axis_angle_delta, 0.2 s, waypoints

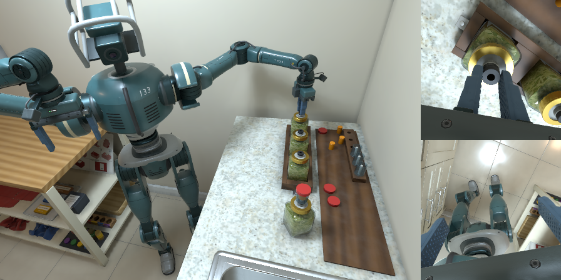R 320 -147 396, 0 0 -100, 0 -100 0, 110. L 142 685 158, 0 0 -100, 98 -20 0, 21. Base. Camera 937 92 761, -77 16 -61, 29 95 -11

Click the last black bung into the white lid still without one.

right position: 0.0 0.0 0.1
left position: 0.0 0.0 -0.8; rotation: 0.61 -0.78 0.13 0.2; gripper: 1.0
base: 0.0 0.0 0.0
